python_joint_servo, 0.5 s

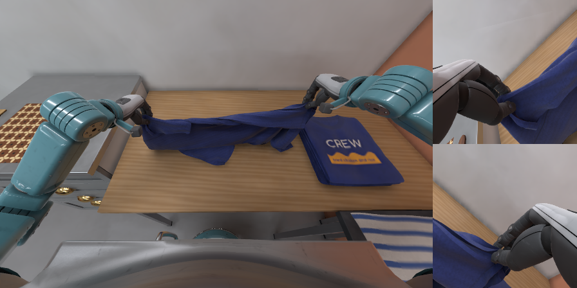R joints 54 68 -43 128 37 -69 55, 525 -301 1046, 33 0 -95, 95 0 33, 0, tips 15 35 125, 22 51 126, 4 51 126. L joints 32 42 -22 136 24 -90 40, 481 233 1004, 25 0 -97, -97 5 -25, 0, tips 17 -45 122, 22 -58 125, 4 -54 124. Torso joints 310. Base. Head 0 55. Camera 139 0 1355, 57 0 -82, 0 -100 0
right.servo_j([0.939, 1.187, -0.748, 2.228, 0.646, -1.202, 0.966])
right.gripper.move(0.000)
right.move_thumb(0.015, 0.035, 0.125)
right.move_index(0.022, 0.051, 0.126)
right.move_middle(0.004, 0.051, 0.126)
left.servo_j([0.556, 0.736, -0.382, 2.377, 0.423, -1.579, 0.705])
left.gripper.move(0.000)
left.move_thumb(0.017, -0.045, 0.122)
left.move_index(0.022, -0.058, 0.125)
left.move_middle(0.004, -0.054, 0.124)
torso.move(0.310)
base.move(0.000, 0.000, 0.000)
head.move(0.001, 0.959)

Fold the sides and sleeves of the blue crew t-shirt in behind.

right.servo_j([0.835, 1.229, -0.778, 2.226, 0.632, -1.143, 0.989])
right.move_thumb(0.020, 0.075, 0.105)
right.move_index(0.018, 0.025, 0.112)
right.move_middle(0.005, 0.036, 0.117)
left.servo_j([0.389, 0.759, -0.419, 2.437, 0.361, -1.548, 0.739])
left.move_thumb(0.020, -0.071, 0.107)
left.move_index(0.020, -0.035, 0.114)
left.move_middle(0.005, -0.043, 0.119)
